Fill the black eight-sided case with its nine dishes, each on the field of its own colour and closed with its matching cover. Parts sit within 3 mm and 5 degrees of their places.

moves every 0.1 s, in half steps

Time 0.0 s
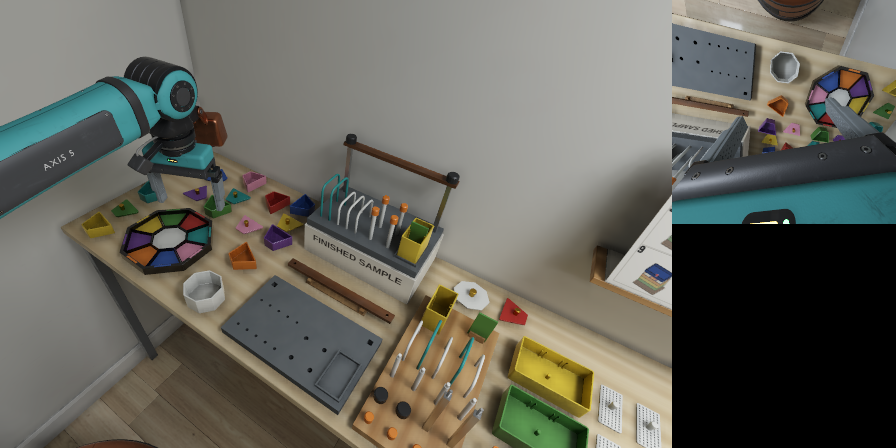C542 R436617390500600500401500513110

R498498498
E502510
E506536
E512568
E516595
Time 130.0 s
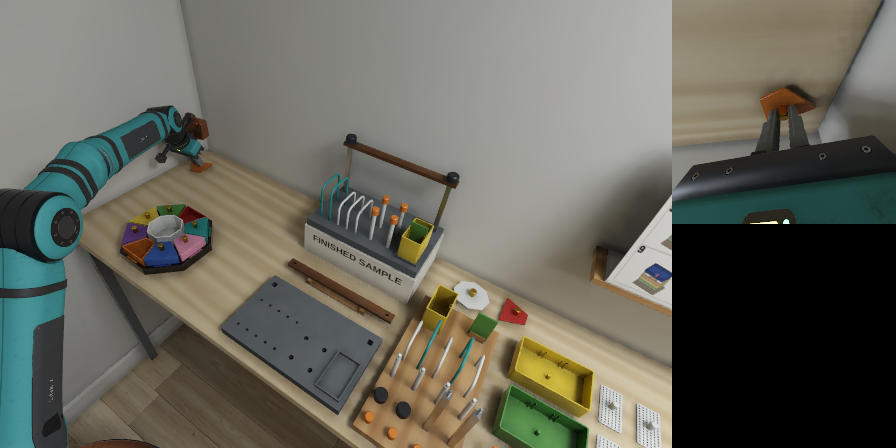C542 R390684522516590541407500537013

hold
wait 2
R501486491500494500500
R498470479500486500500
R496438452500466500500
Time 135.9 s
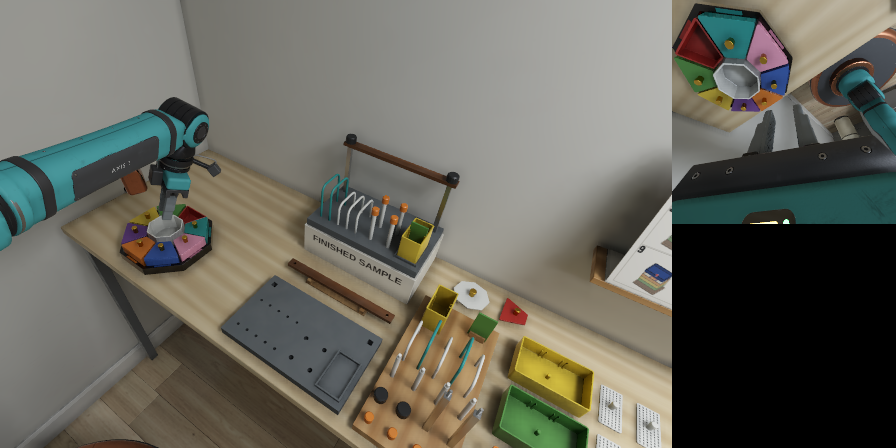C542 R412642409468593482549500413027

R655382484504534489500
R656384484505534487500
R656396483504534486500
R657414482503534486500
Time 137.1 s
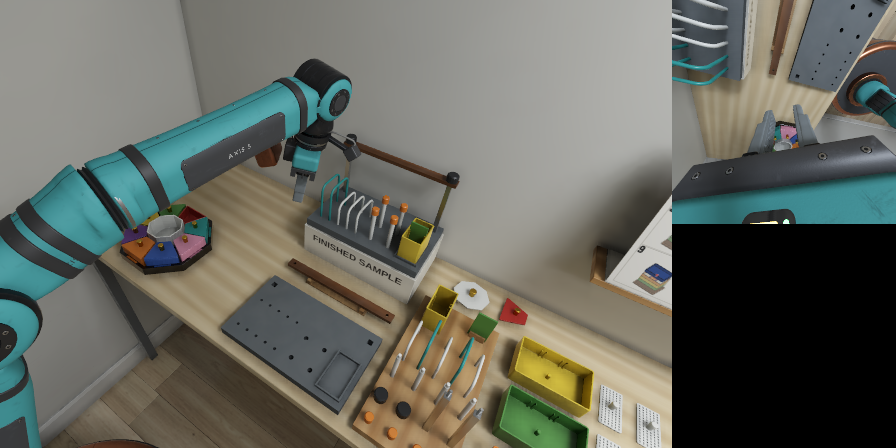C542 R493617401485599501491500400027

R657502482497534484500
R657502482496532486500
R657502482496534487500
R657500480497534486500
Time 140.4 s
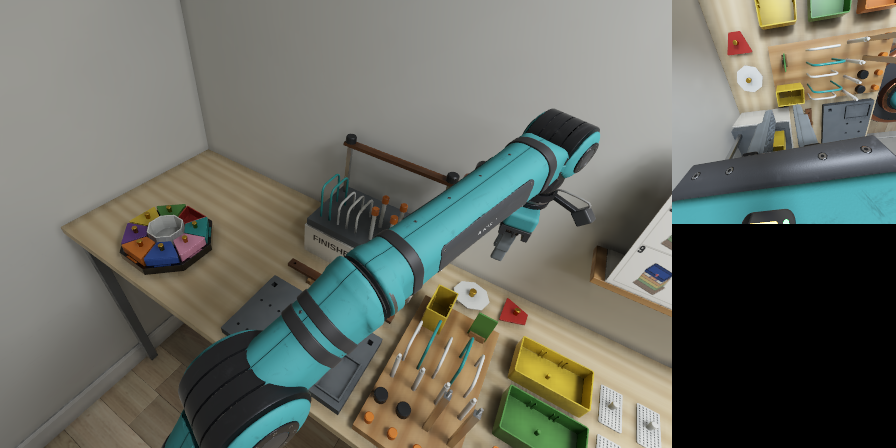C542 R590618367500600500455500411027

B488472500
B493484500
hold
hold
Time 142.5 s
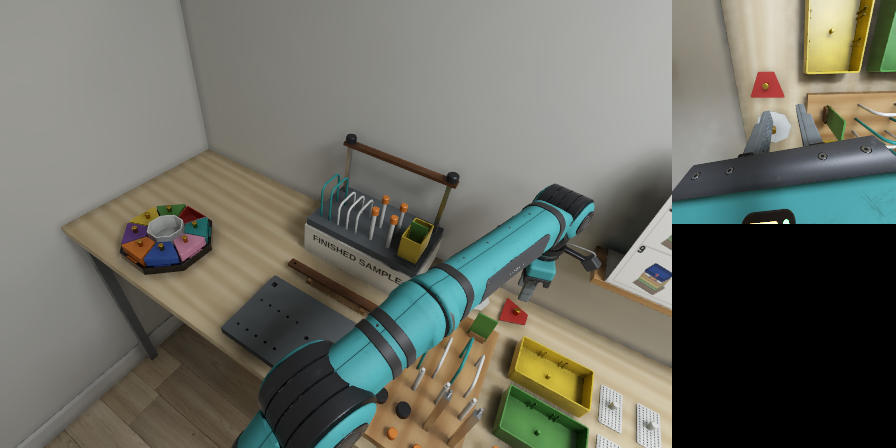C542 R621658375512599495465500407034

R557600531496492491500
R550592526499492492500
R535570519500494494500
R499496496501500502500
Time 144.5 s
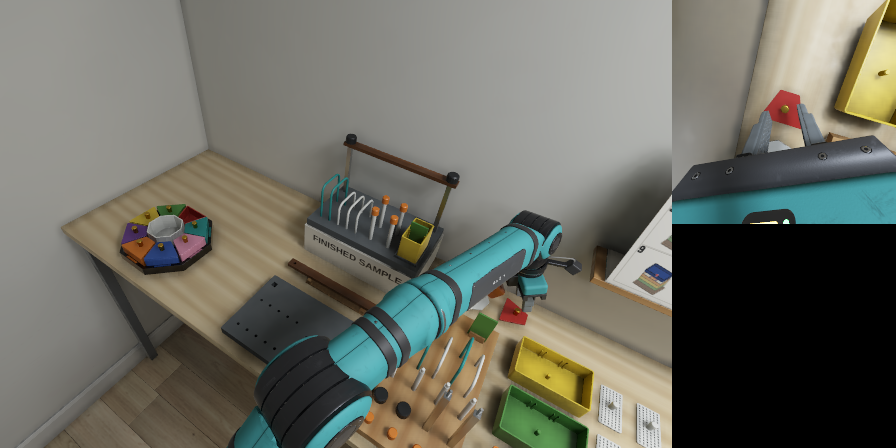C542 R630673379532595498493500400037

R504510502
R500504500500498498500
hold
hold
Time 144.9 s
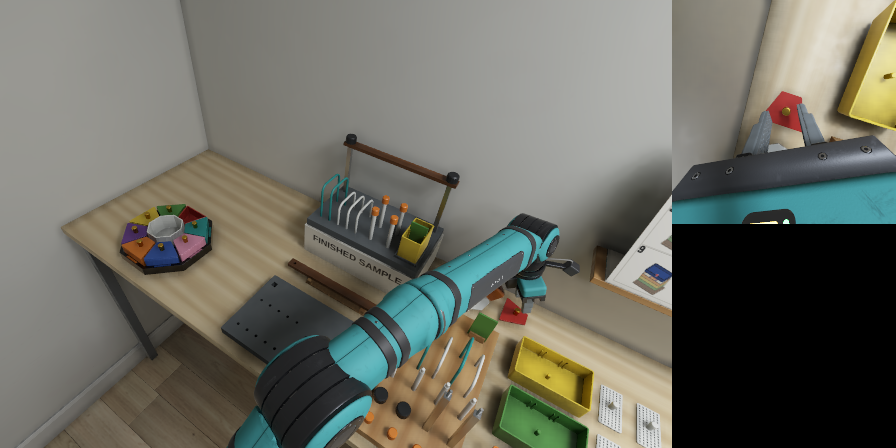C542 R630675380534594498495500400037

hold
R500508498
R500520496
R500532496
R498534498
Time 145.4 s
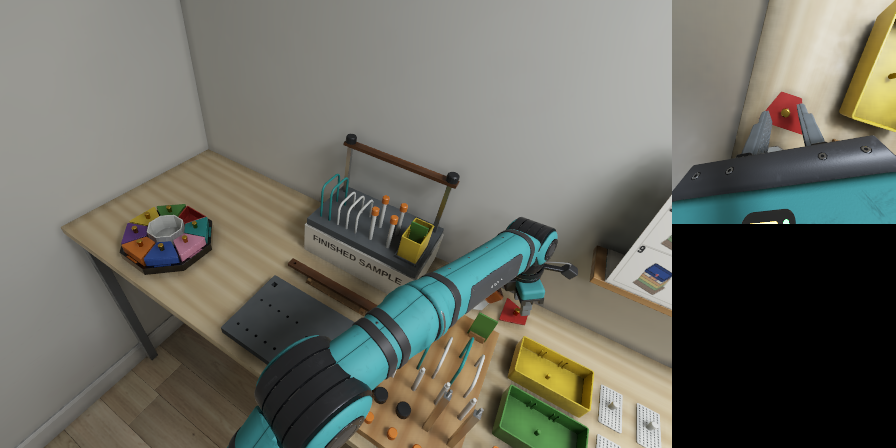C542 R630678380533594498495500400037

R498532498
R498526498
R498516498
hold
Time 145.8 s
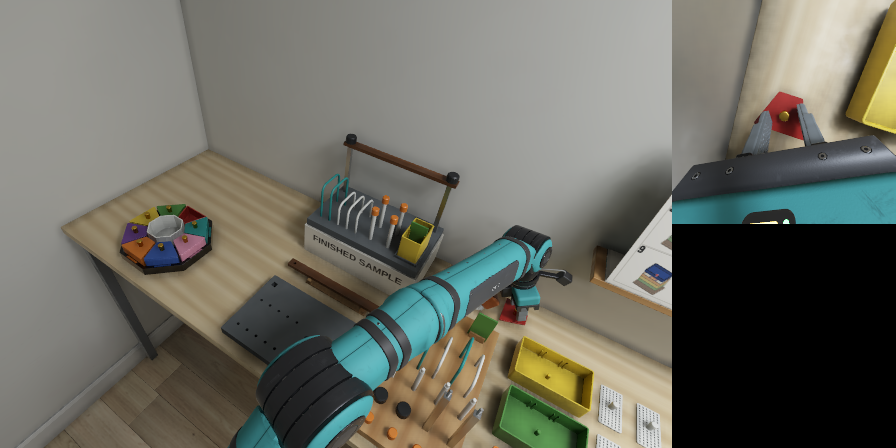C542 R630683379534594498495500400037

hold
hold
R498498498500500500464
hold
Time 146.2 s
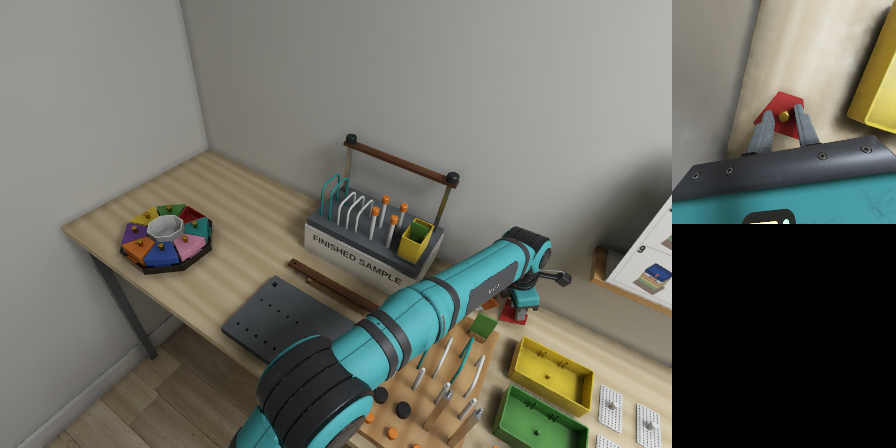C542 R630684380533594498495500400018

hold
hold
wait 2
R498484500
R498468498
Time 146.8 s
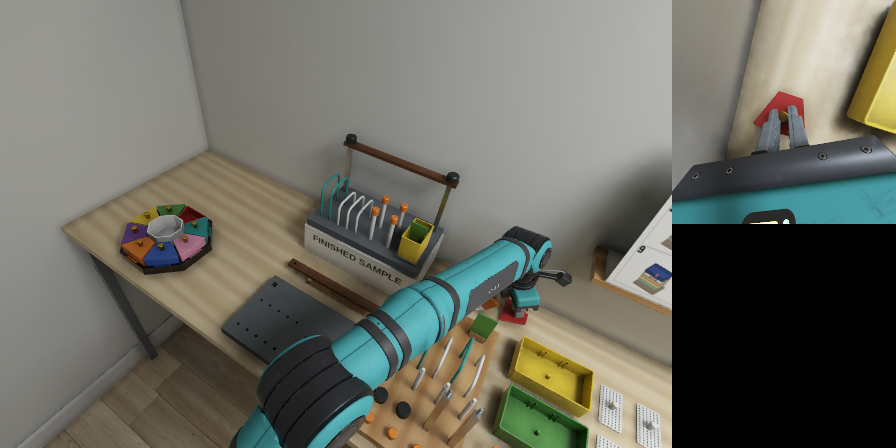C542 R630683380533594498495500400013

R498438498
R498410498
R496390496
R488382493500502500500
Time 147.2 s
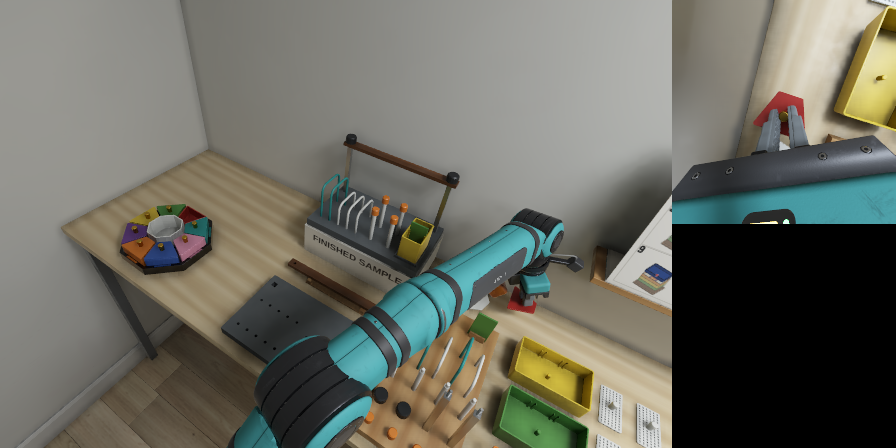C542 R630669379533594498495500400013

R461380484500506498500
R428378472500512498500
R391376459500518498500
R363376451500522500500
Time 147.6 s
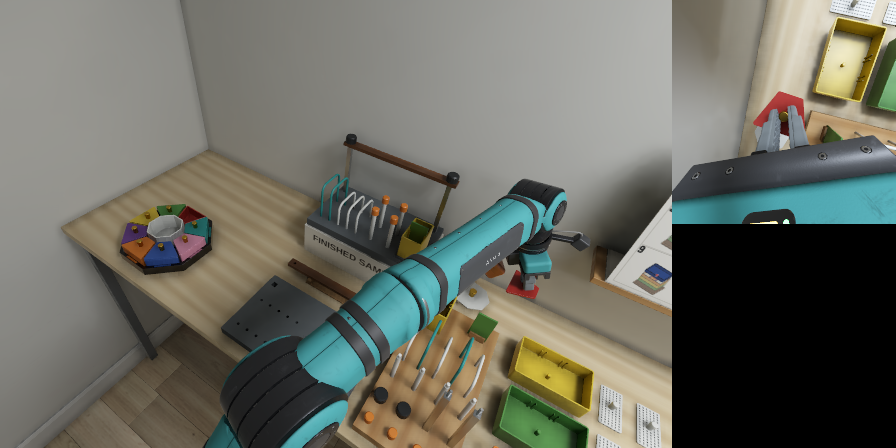C542 R618649375534594496487500401013

R348378451500526502500
R341380452500528502500
R341390456500528502500
R342402463500526502500
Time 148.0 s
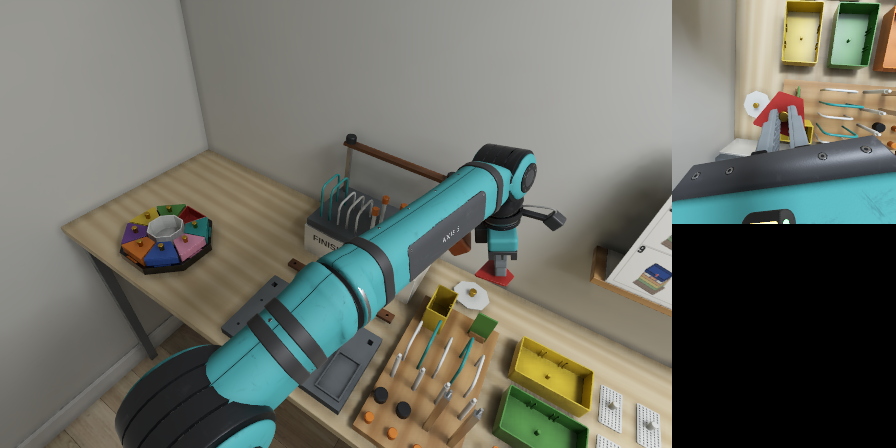C542 R591629367533594491472501404013

R344432468500526500500
R345460473500528500500
R346484478499528503500
R347492484499528503500
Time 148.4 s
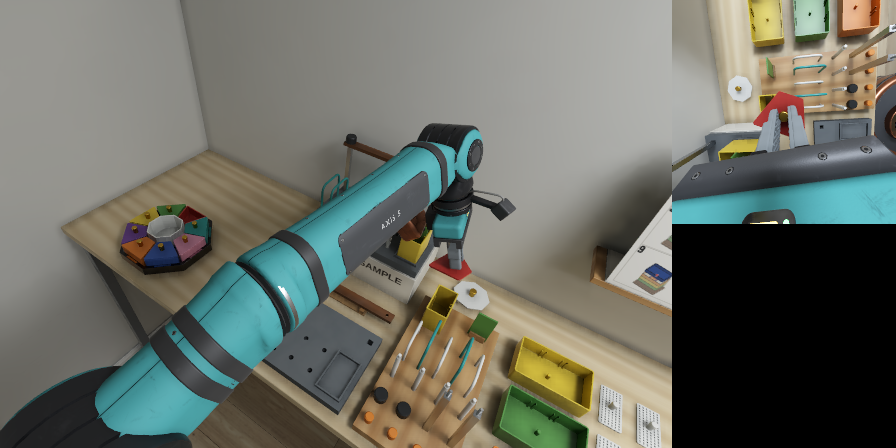C542 R565622363531594486457500410013

R350496489499526503500
R350496495500526500500
R351496500501528502500
R351498506501528502500
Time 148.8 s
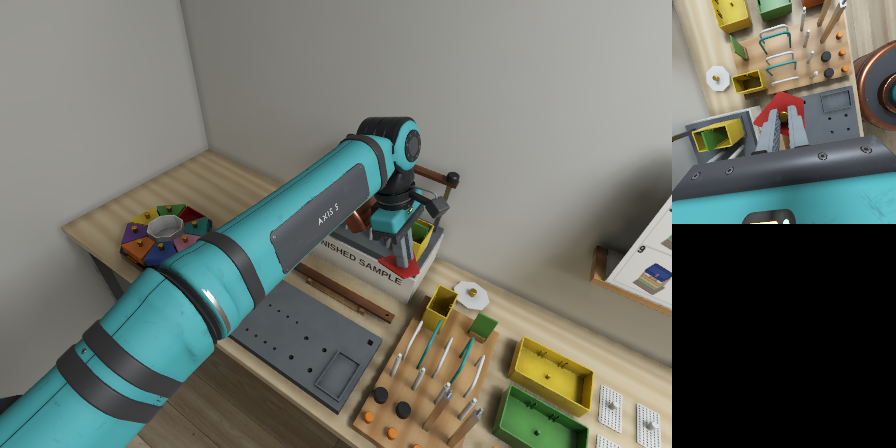C542 R540622362528594481443500418013

R355498512501528502500
R357498517501526502500
R358498523501526502500
R360498527500526503500
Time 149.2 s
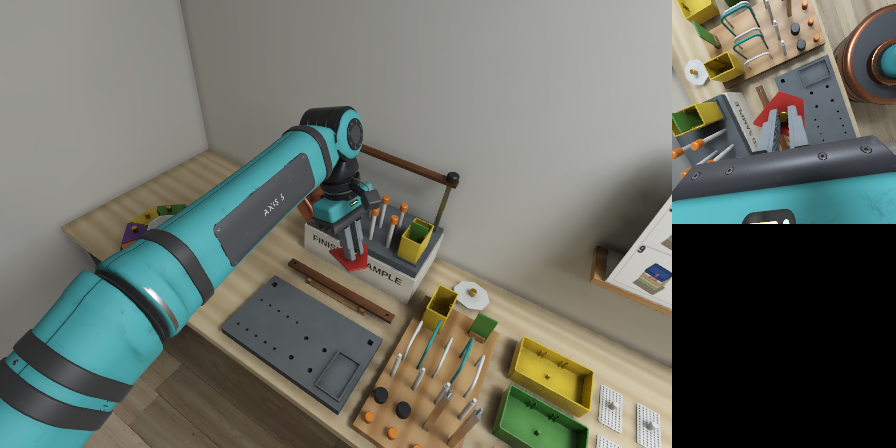C542 R516622365525594477431501428013

R361498532499528501500
R364498539499528501500
R363498545501528501500
R365496551502528501500
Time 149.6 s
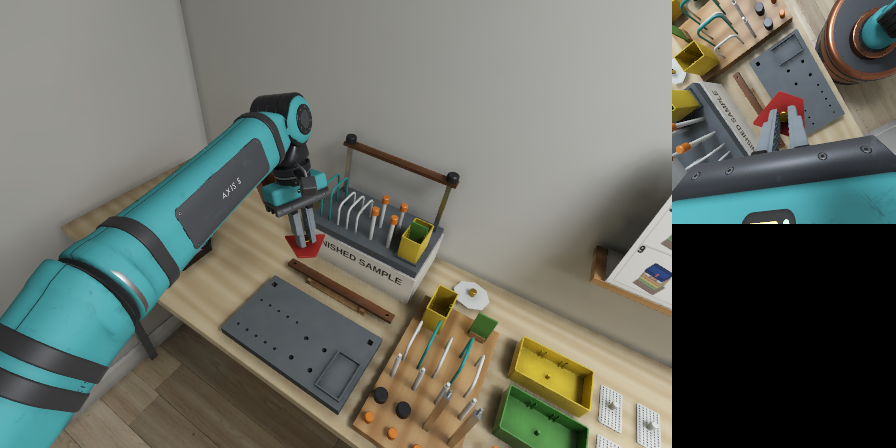C542 R493622372521594473420500440013

R367496556502526501500
R370498561499526502500
R371498568499528502500
R372498572501528503500
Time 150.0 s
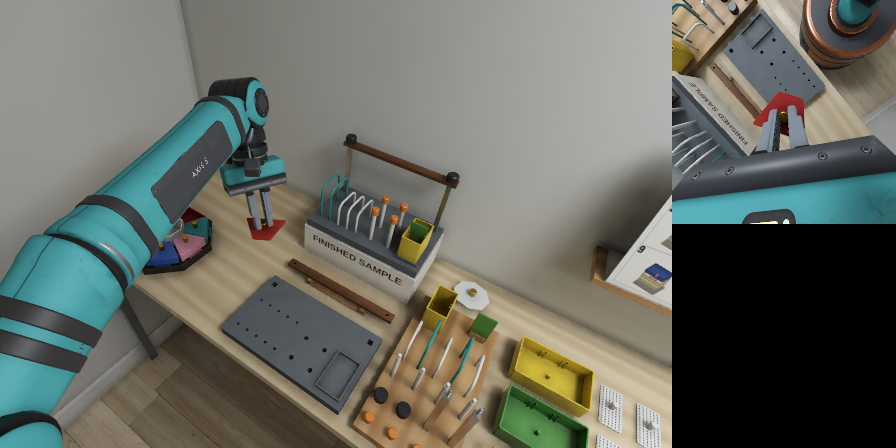C542 R471622382516594470412500453013

R372500578501528503500
R374504582502526501500
R376520589500526500500
R379540596499528502500
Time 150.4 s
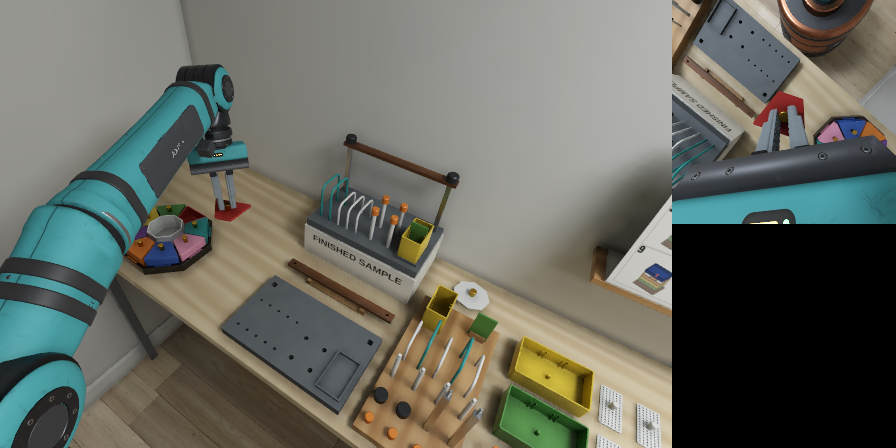C542 R450623396511594468405501468013

R380568601499528502500
R382588607501528503500
R383600611502526501500
R385604617502528502500
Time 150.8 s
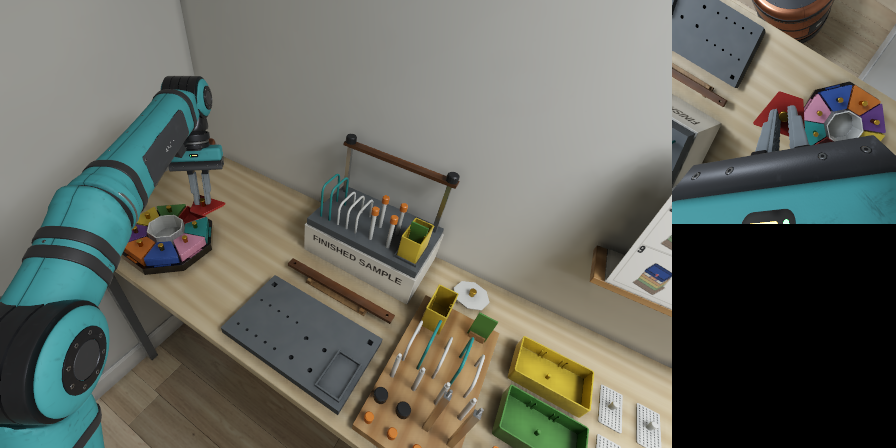C542 R430638414506594467401500483013

R387606623502528502500
R391606625502528502500
R399602620500524502500
R413596607500522500500
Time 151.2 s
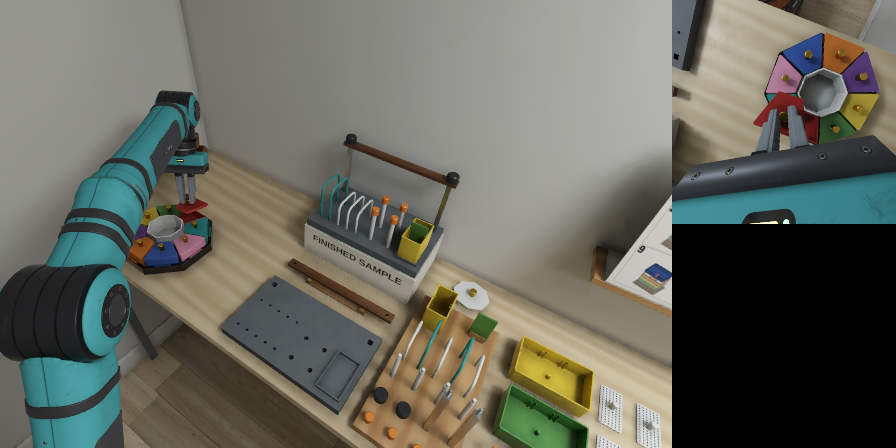C542 R412655435500594466400500499013

R438574580
R462550550502510502500
R483522522
R496508508
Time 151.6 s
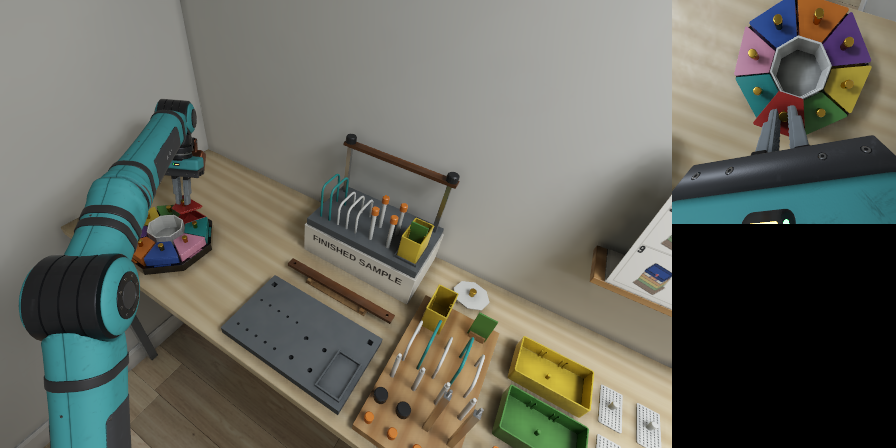C542 R405664443498594467400500504013

hold
hold
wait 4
R504496498
hold
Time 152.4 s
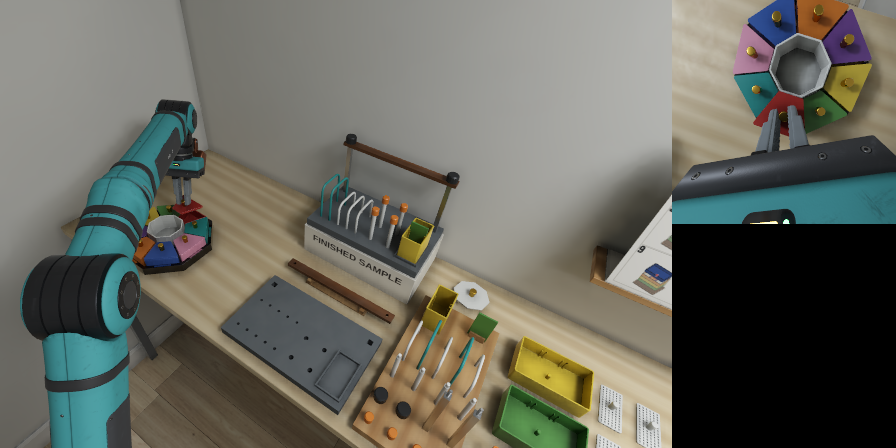C542 R405664444498594467400499505013

R504496498
hold
hold
R502508498
R504518500
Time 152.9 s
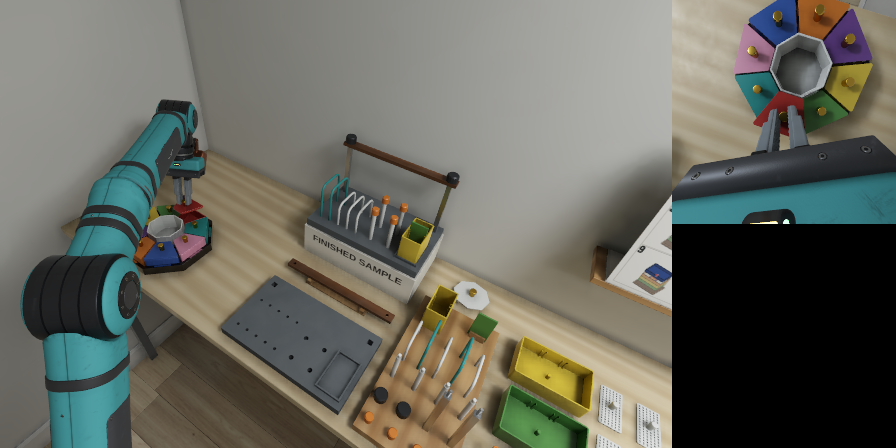C542 R406664444498594467400499505013

R504528500
R502532500
R502530498
R500524498
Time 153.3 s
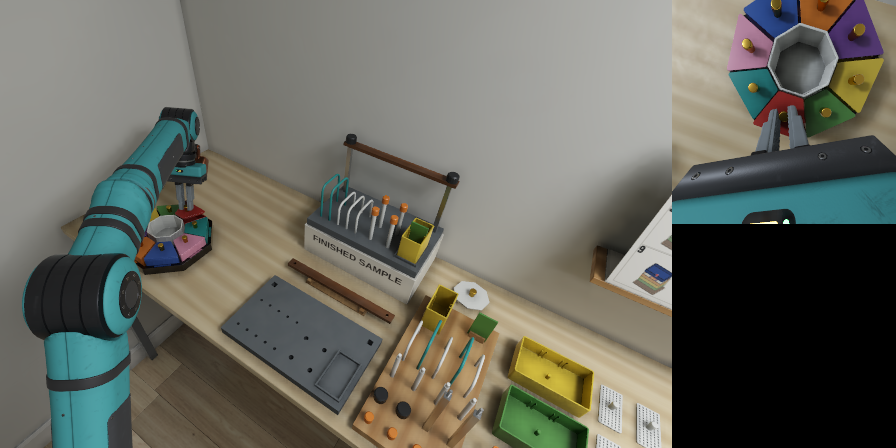C542 R406670444498594467400499505013

R502516498
R502512498
R502508498
hold
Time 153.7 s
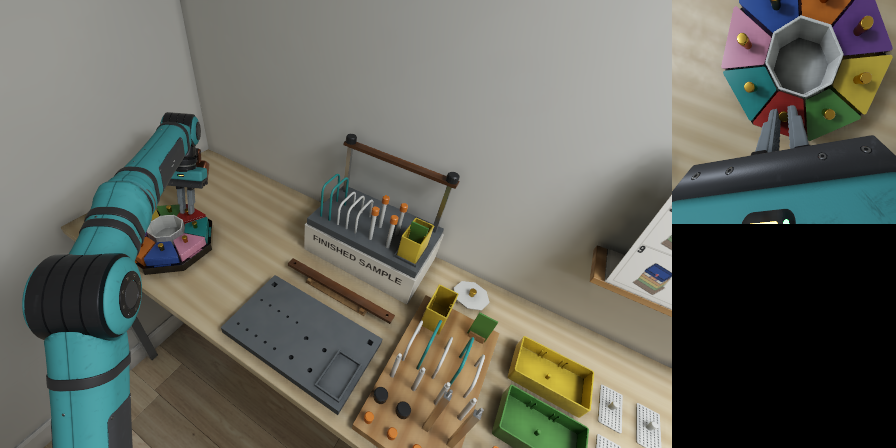C542 R406673444498594467400499505013

hold
hold
R502500498
R502502500
hold
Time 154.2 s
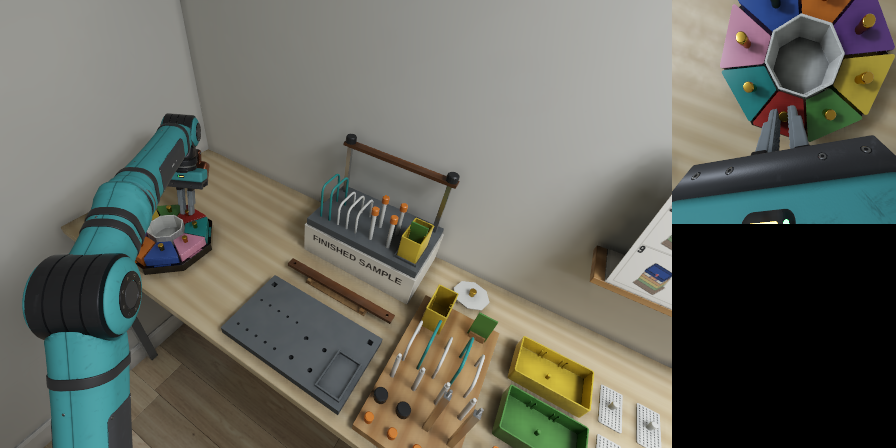C542 R406674444498594467400499505013

hold
R500500498500500500500
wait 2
R502500498500500500513
hold
